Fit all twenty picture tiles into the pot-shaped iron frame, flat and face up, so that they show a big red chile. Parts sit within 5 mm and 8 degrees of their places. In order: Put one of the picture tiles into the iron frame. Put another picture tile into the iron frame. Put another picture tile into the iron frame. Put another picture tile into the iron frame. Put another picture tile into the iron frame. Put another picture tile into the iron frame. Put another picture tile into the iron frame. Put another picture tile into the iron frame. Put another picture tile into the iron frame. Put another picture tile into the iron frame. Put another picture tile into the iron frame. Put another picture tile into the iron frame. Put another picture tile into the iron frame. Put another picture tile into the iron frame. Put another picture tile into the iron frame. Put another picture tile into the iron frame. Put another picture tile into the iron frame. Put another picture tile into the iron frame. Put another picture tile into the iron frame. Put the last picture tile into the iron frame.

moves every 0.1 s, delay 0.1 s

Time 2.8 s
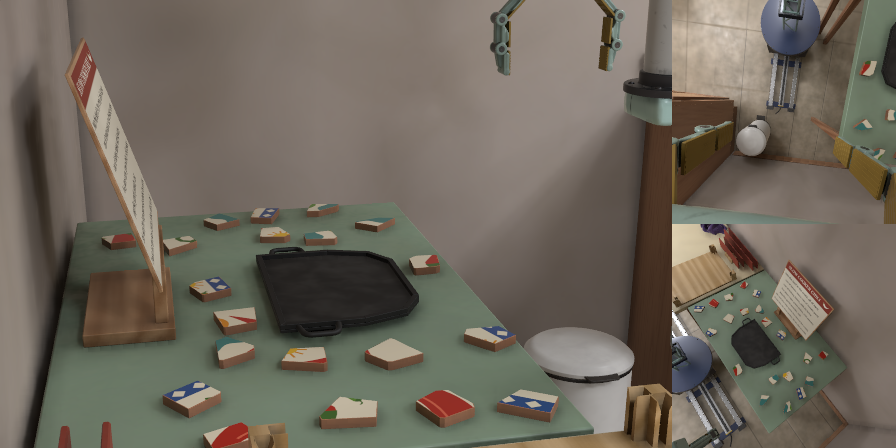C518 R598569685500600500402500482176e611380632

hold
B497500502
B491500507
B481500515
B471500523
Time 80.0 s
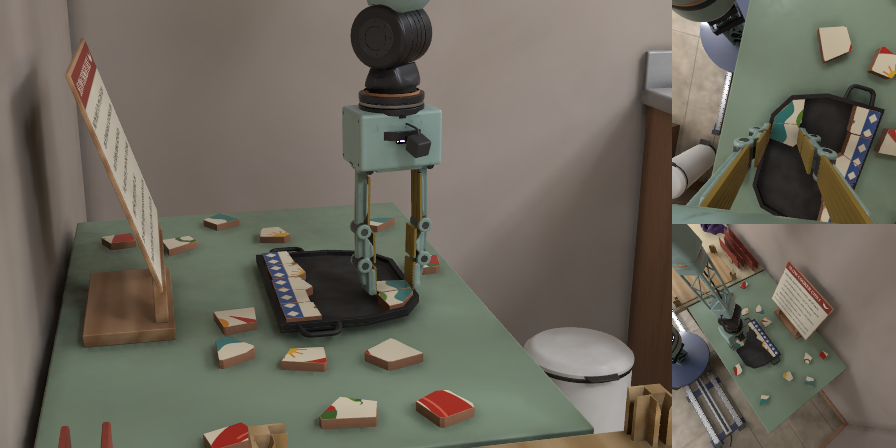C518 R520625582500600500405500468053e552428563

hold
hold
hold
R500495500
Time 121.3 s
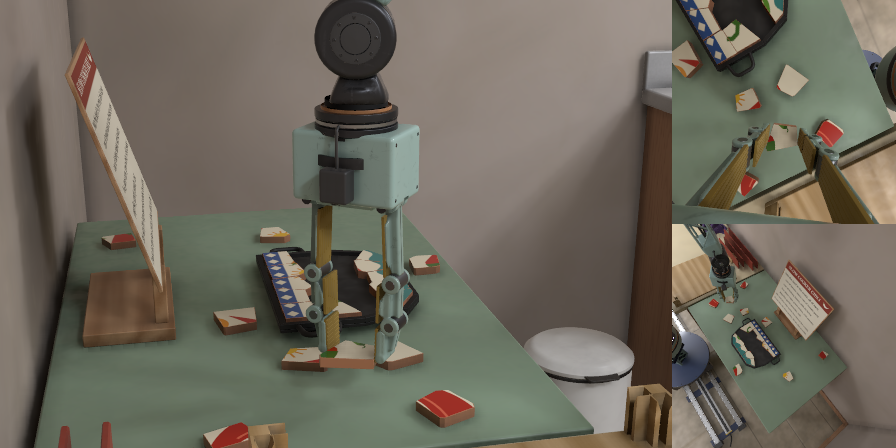C518 R507616513500600498588500453057e548420513

R508500569503528499500
R508500569503528499500
R507502568503527499500
R506504563503525499500
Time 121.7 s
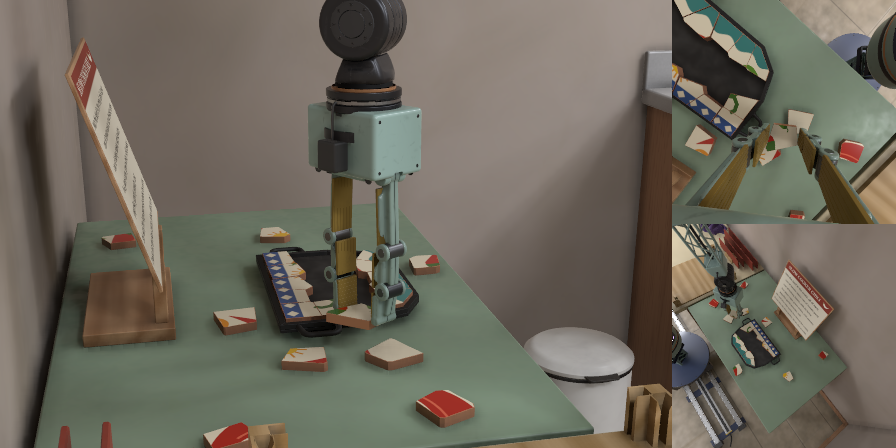C518 R510616540499600497563498422057e550421533

R506506556504523499500
R505507542504517499500
R503508529504511499500
R501507514503506499500
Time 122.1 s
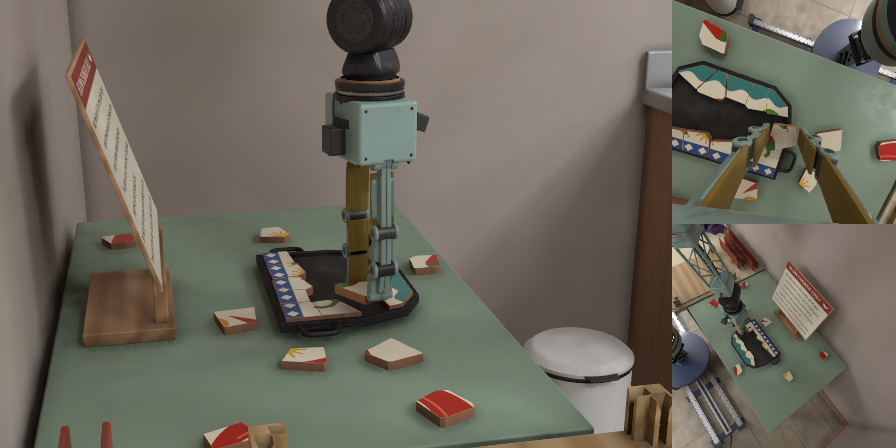C518 R512618565499600498534498406057e551424549

R501505505
hold
hold
R499500500
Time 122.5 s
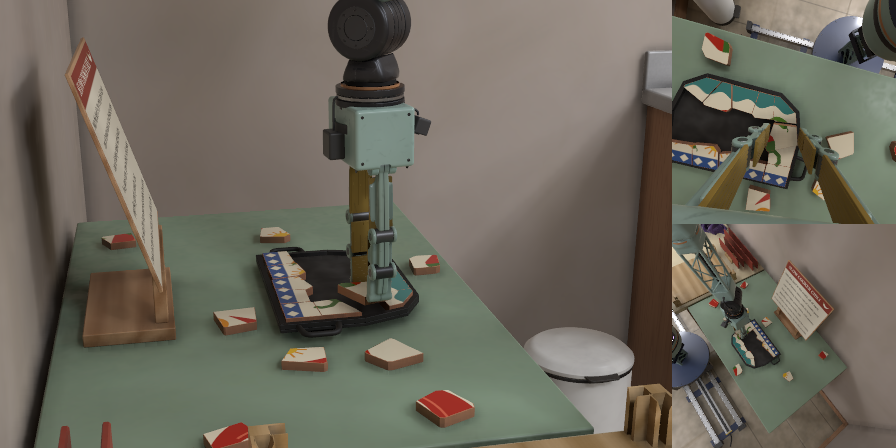C518 R513620567500600500531500405057e550425550

hold
hold
hold
R500502500
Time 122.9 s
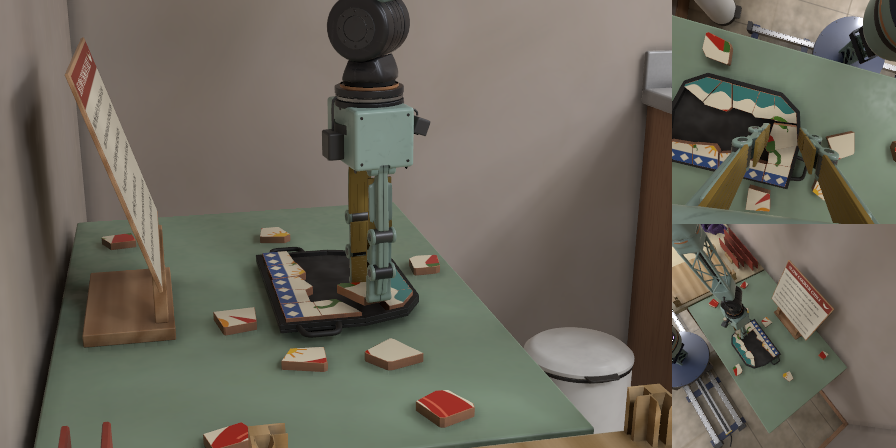C518 R512620567500600500531500405057e550425550

R500503500500499500500
R500506500
R500507500
R500508500
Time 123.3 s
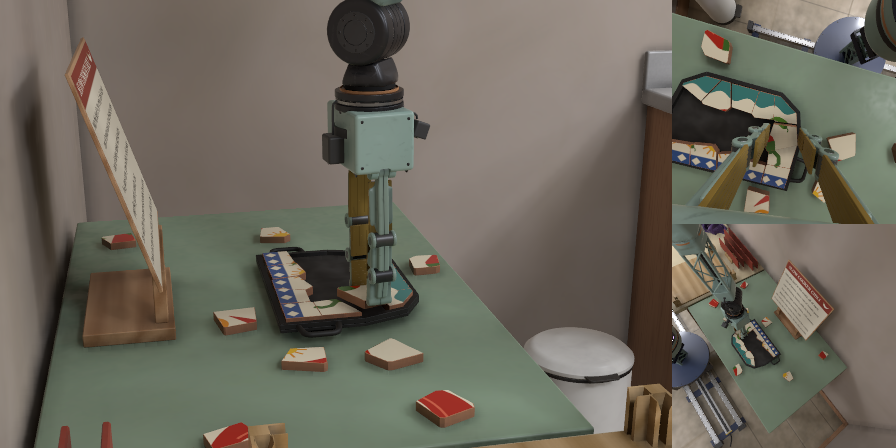C518 R512622567500600500532500405057e548426551

R501506500
R501504499
R501503499
R501503499
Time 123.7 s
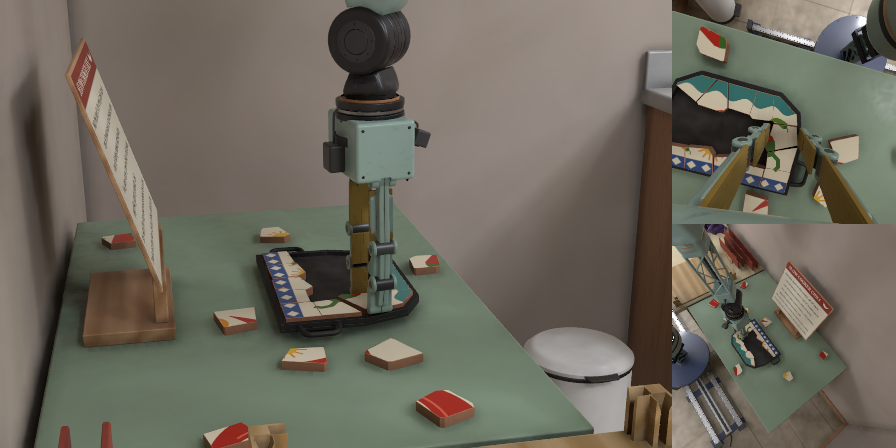C518 R513624567500600500532500405057e547427551

hold
R500501500
hold
hold
R500500500500500500510
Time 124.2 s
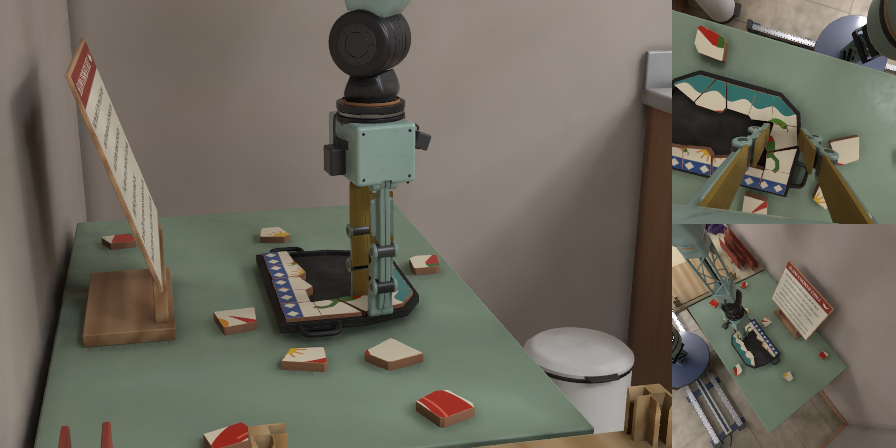C518 R513625567500600500532500405057e546428551

R500500500500500500506
hold
hold
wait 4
R500495500
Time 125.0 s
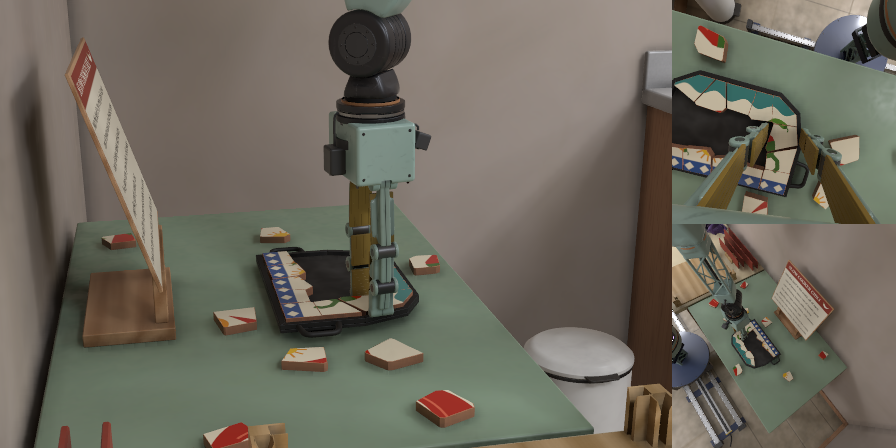C518 R513625567500600500532500405063e546428551

R500489500500500500506
R501484502
R504484508500501500500
R511489523
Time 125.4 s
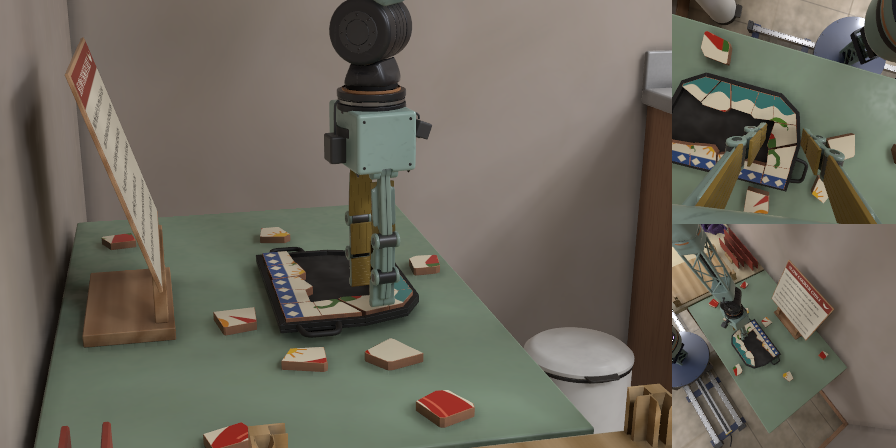C518 R513620567500600500532500405069e549425550

R518495539500502500500
R524500553
R528500559500503500500
R529501561
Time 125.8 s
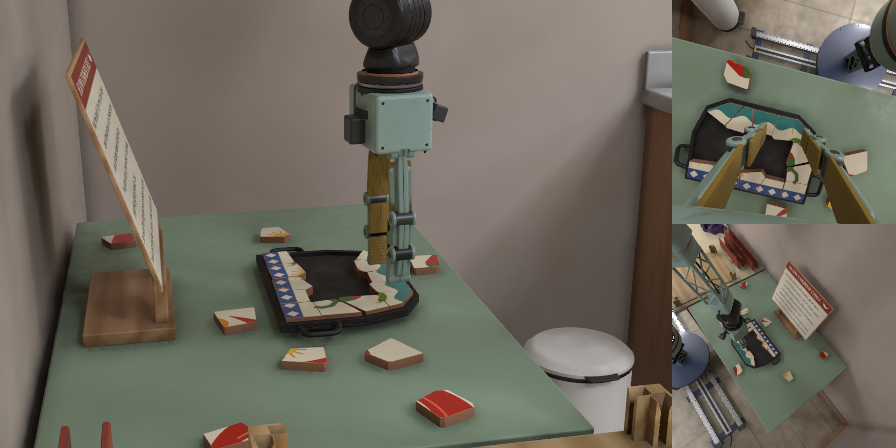C518 R521618584499600499529499404069e557424559

R529501561502503499500
R526503556
R523505549502502498500
R517507536502502498500
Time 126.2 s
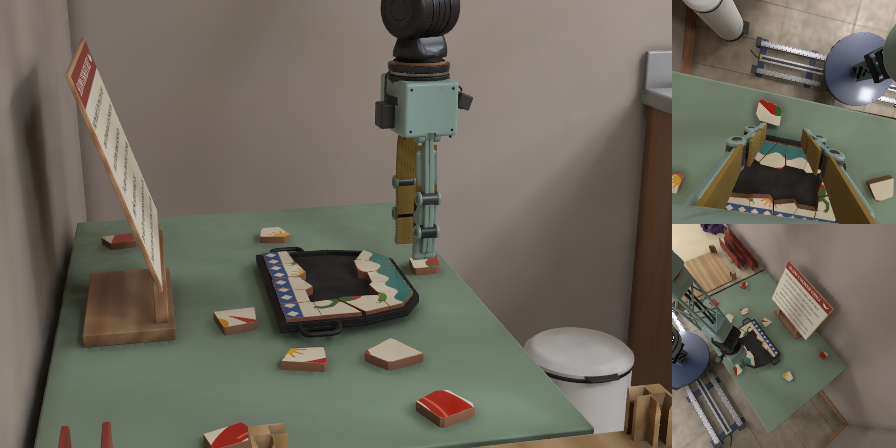C518 R533619610499600498526498403069e567426578

R511507523
R505504510
R502503504
hold
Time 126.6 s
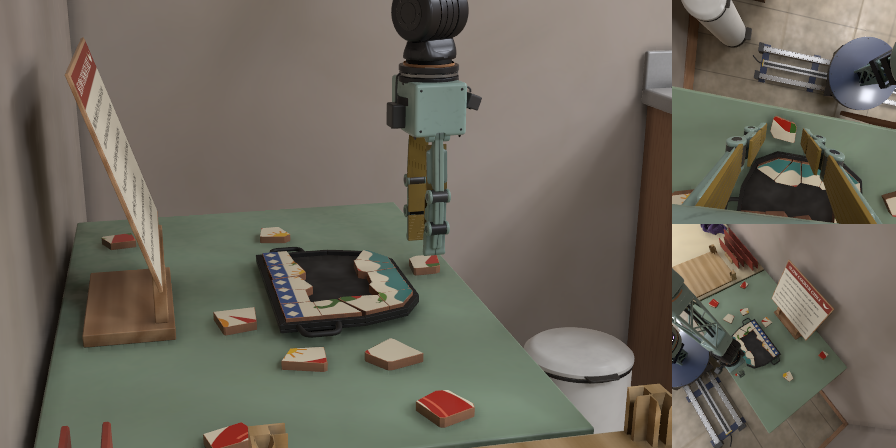C518 R536621616500600498525499403069e568428583

hold
R500500499501500500500
hold
R500500500
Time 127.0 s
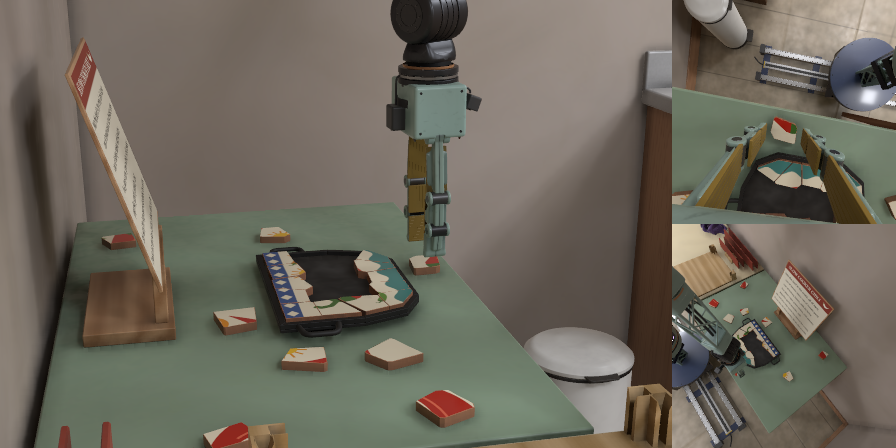C518 R536621616500600500524500403069e568428582

hold
hold
R499502500
R499505500
R499510500
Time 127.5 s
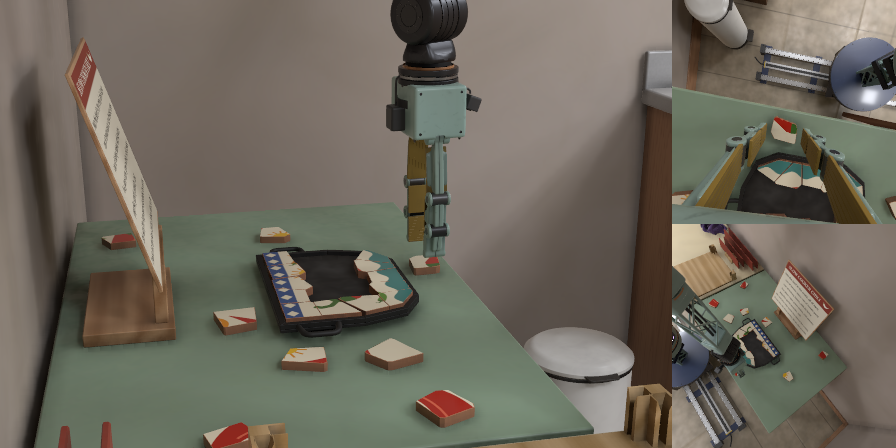C518 R535622616500600500525500403069e567429583

R500513500
R500513500
R500510500
R500506499
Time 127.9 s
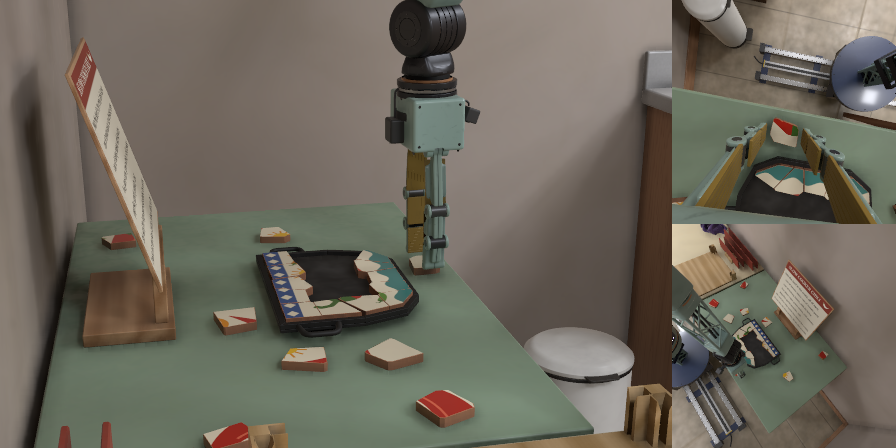C518 R535626616500600500525500403069e565431585

R500504500
R500501500
hold
hold
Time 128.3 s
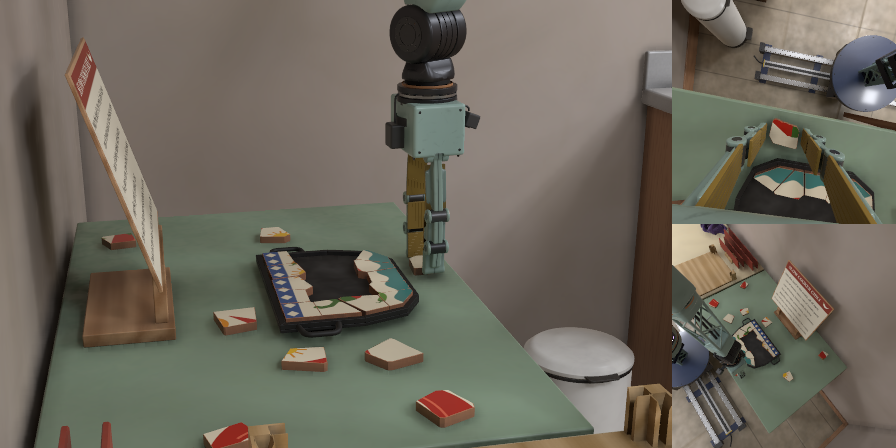C518 R535628616500600500524500403069e563433586

R500500500500500500483
hold
hold
hold
hold
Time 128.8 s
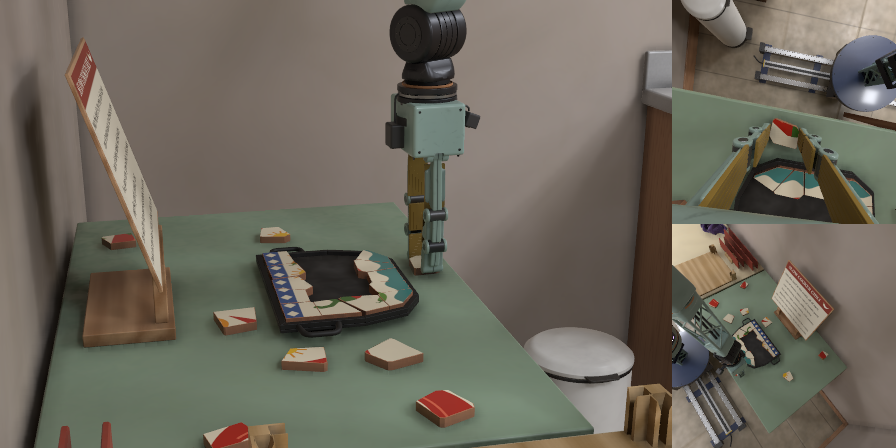C518 R535628616500600500524500403055e563433586

hold
R500500500500500500496
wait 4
R500494500
R499487500
R498476498
R494472494500499500500
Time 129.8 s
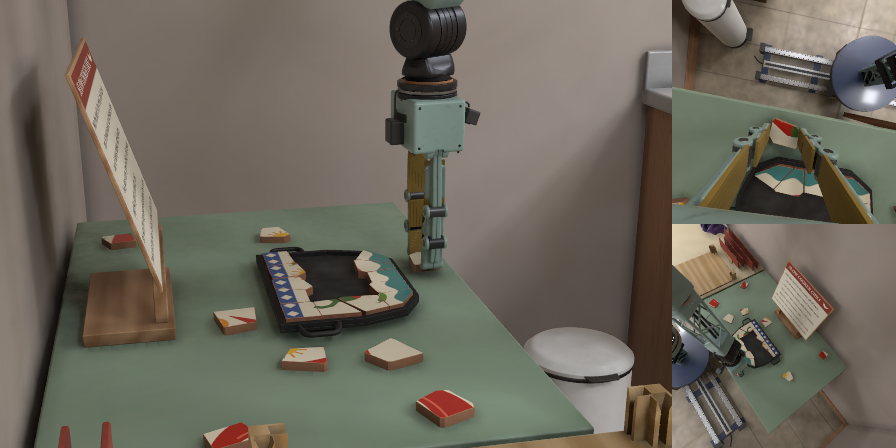C518 R535625616500600500524500403055e565431585

R483476482
R470487469500498500500
R459496459499497499500
R454498453499496500500
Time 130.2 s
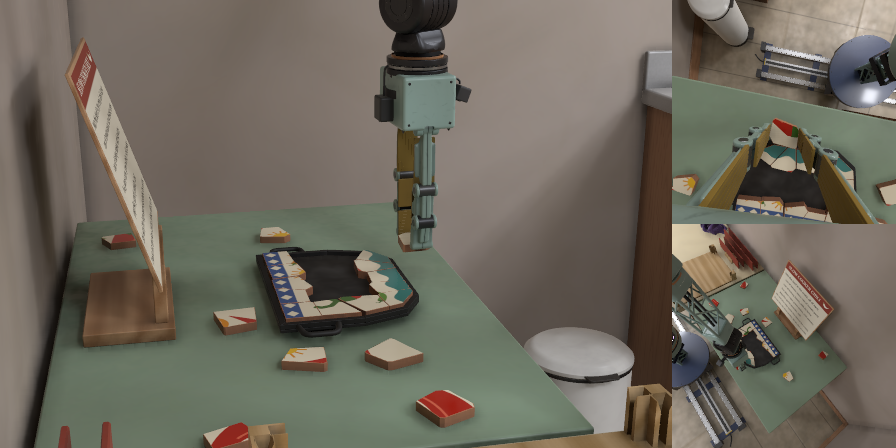C518 R527616607500600501526501404055e563425571

R452500451498497501500
R453501451498497502500
R457504456498497502500
R461506460498497502500
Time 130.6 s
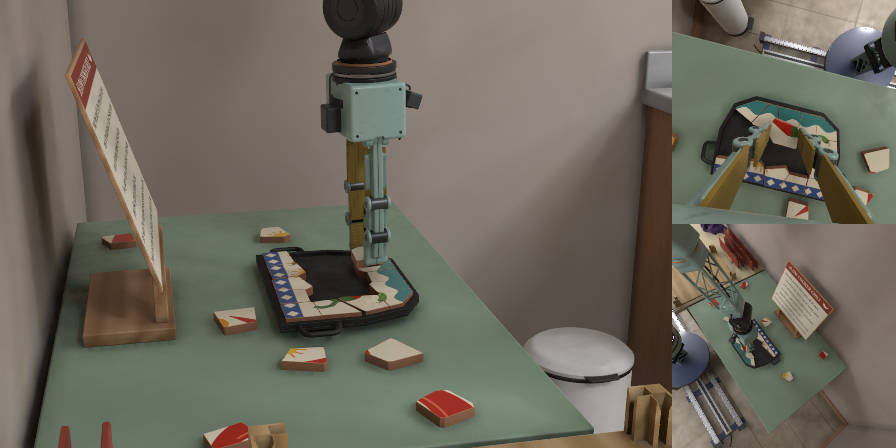C518 R507616588501600502531501405055e551427558

R472508471
R481508481498499502500
R491507491
R497505496
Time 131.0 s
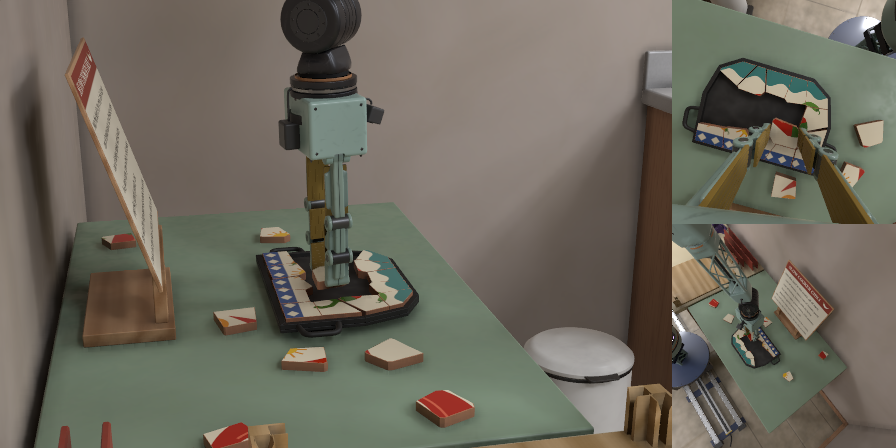C518 R497619577501600502533501406055e545429553

hold
hold
hold
R499501501
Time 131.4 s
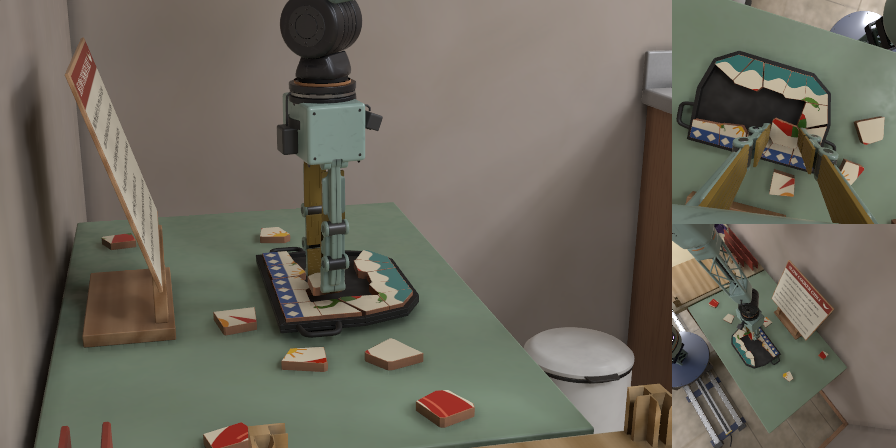C518 R497620576500600500533500406055e544430554

R499503501500499500500
R500505500
R500505500
R500505500
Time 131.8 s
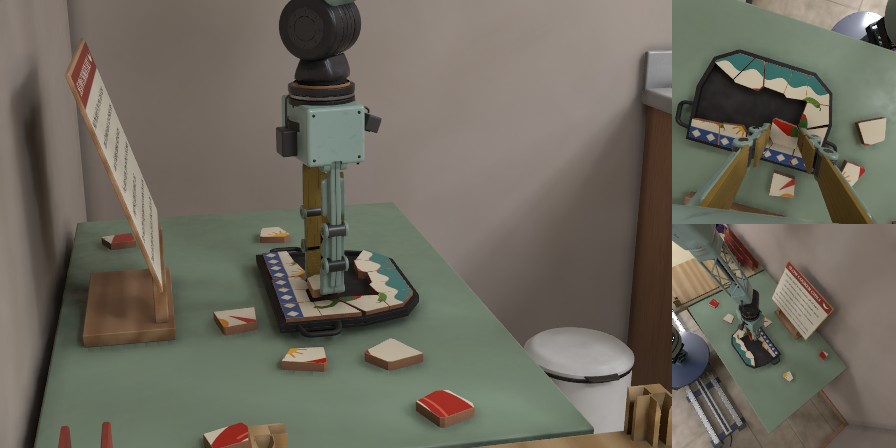C518 R497621576500600500534500406055e543431554

R500505500
R499504499
R498503498
R498502498
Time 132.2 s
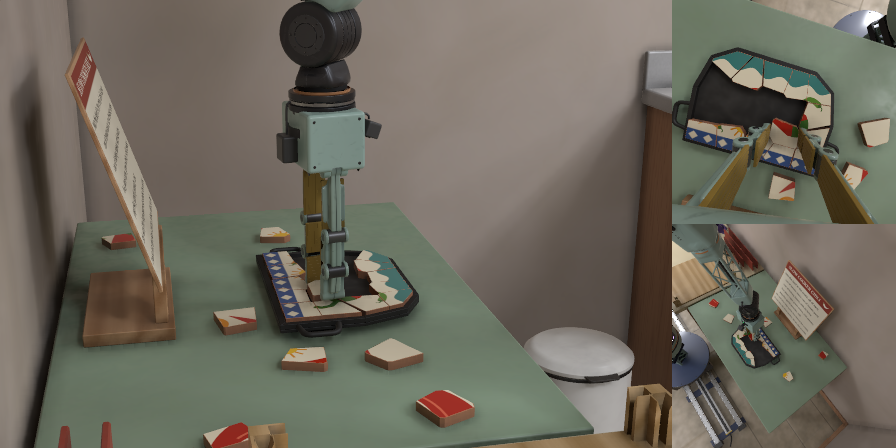C518 R496623576500600500534500406055e542432555

hold
hold
hold
R500501500500500500510
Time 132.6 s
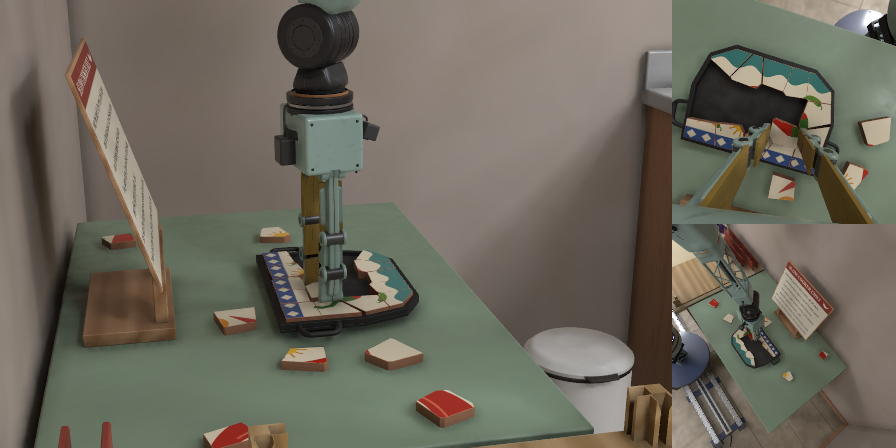C518 R496623576500600500534500406055e542432555

R500501500500500500506
hold
hold
hold
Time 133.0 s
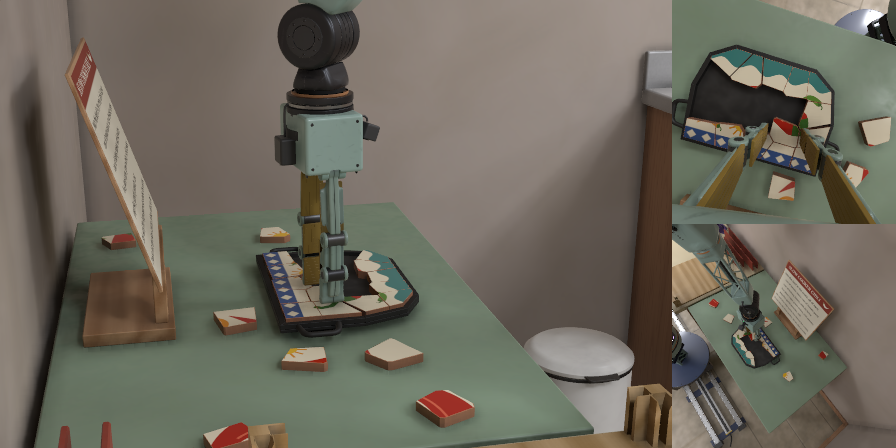C518 R496623576500600500534500406062e542432555

hold
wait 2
R500496500
R500491500500500500504
R498487502500498500500
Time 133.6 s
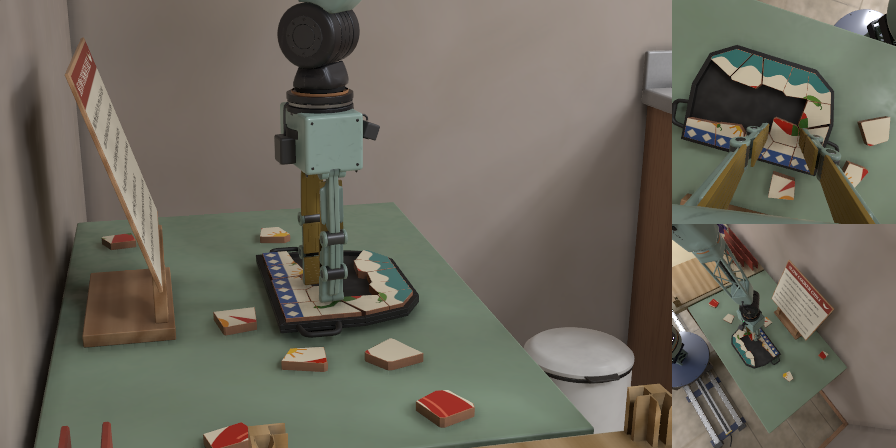C518 R496622576500600500534500406061e542432554

R494487507500495500500
R485491521500487499500
R475496535500477499500
R465500547500469500500
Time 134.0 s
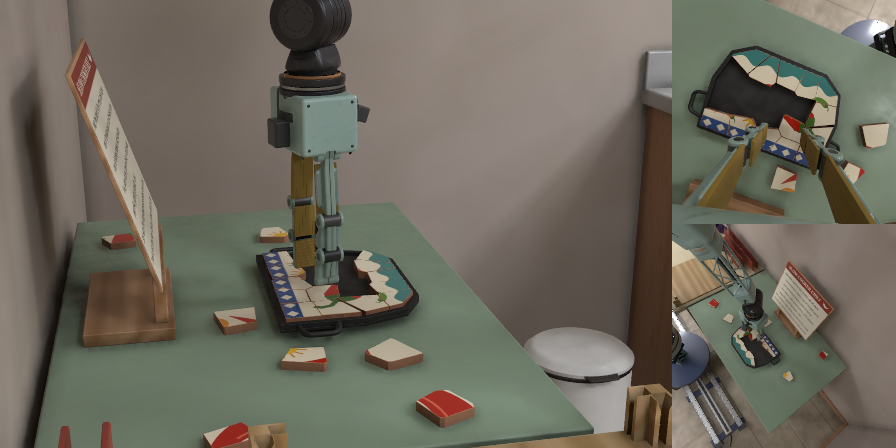C518 R492618581500600500546500411065e544430555

R462501552500465500500
R460500555500464501500
R459502556501464501500
R460501557502463502500
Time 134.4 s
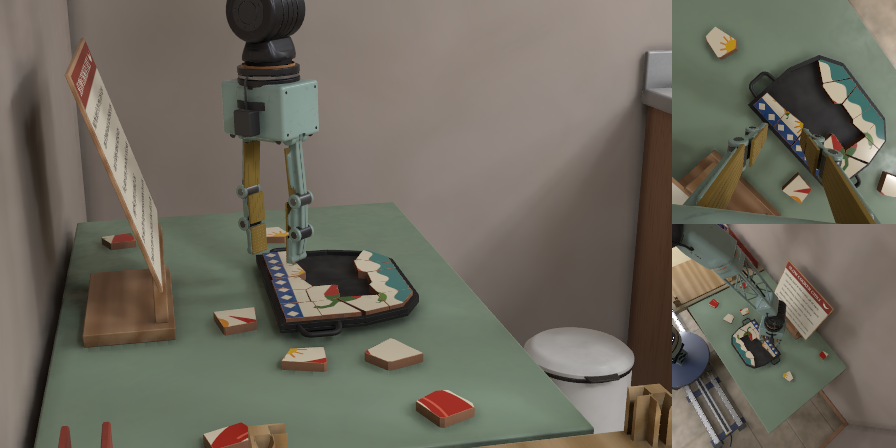C518 R476618602501600498583498444065e539439566

R459501556502463502500
R460501556502464502500
R459501556502464502500
R459501556502463503500
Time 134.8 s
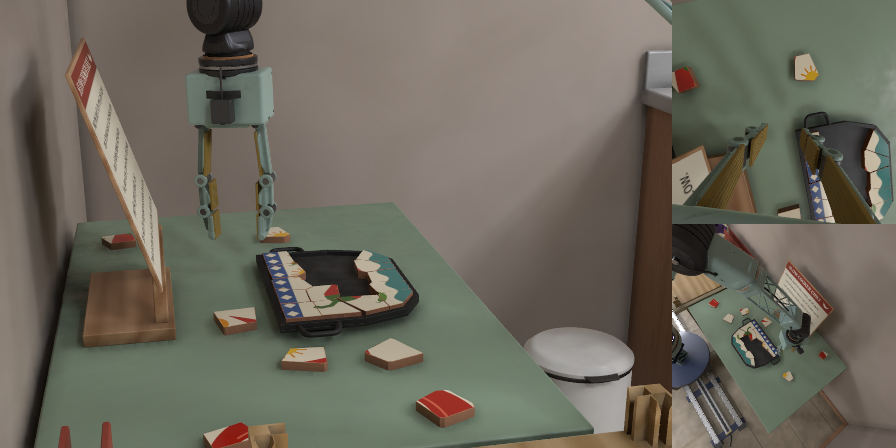C518 R460618625502600498600498493065e532451578

R459501556502464503500
R460502552502466503500
R458502547502469502500
R451502533502476502500
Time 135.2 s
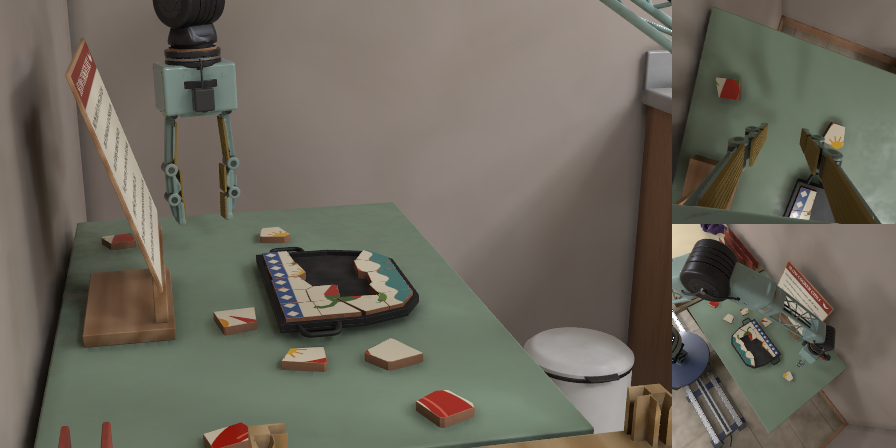C518 R441618649502600498588499547065e522473592

R442502517502484502500
R438504501502492502500
R441505493
R451507491
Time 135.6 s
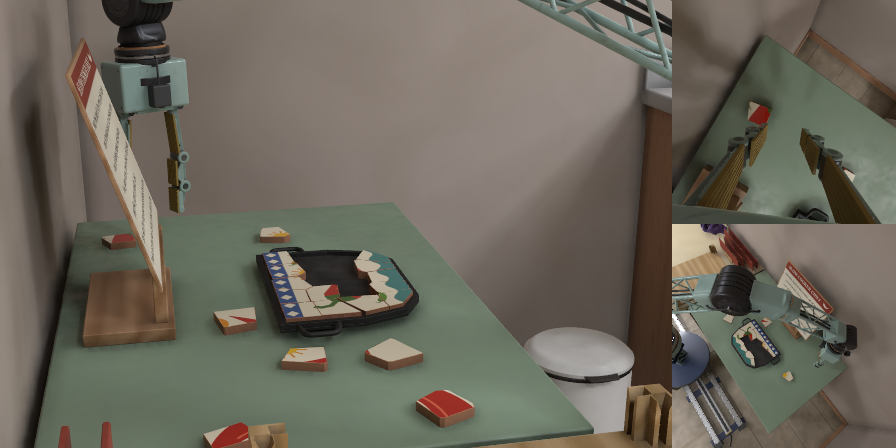C518 R421618652502600498580499560065e513489593

R464508493
R480507496
R491505498
R497502500
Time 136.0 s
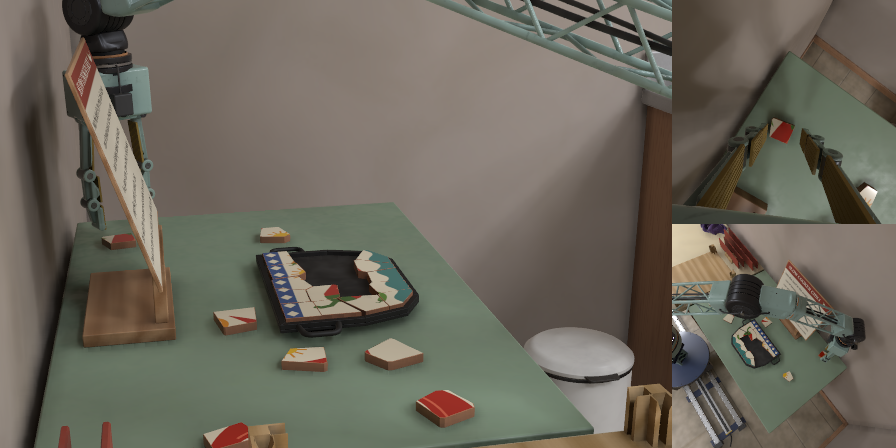C518 R408621650502600499580499560065e504504591

hold
hold
hold
R499503499
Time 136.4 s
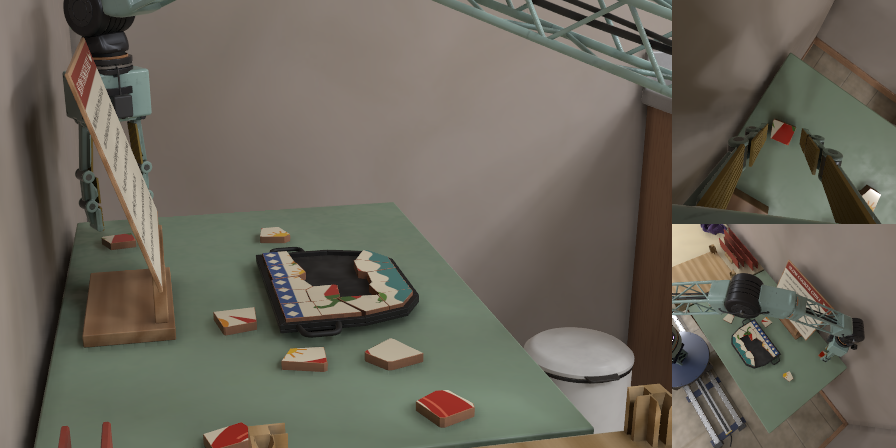C518 R408621650500600500580500560065e504503591

R499505499500501501500
R499510499
R500512500500501500500
R500514500
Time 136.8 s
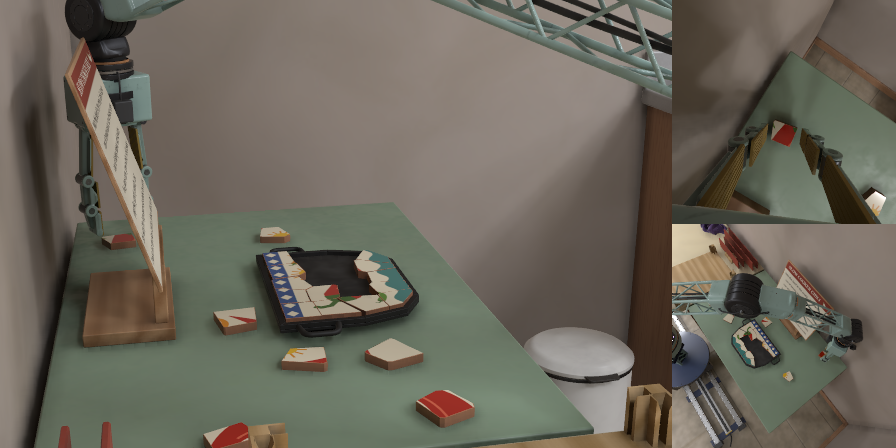C518 R408623650500600500581500559065e504504591

R500511500
R500506500
R500504500
R500502500
